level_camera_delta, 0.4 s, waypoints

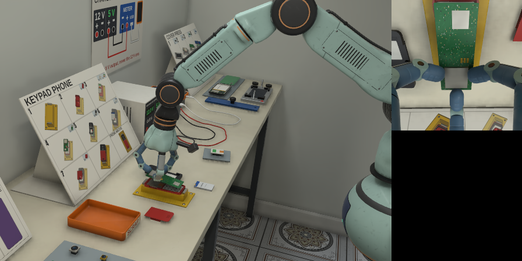R -58 599 1129, -11 99 4, -74 -6 -67, 28, tips 0 -24 133, 19 12 132, -17 10 131. Base. Camera 654, 3 38 93, 100 -9 0

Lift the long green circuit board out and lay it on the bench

R580523589497500496496t500503498i498496498m500500500
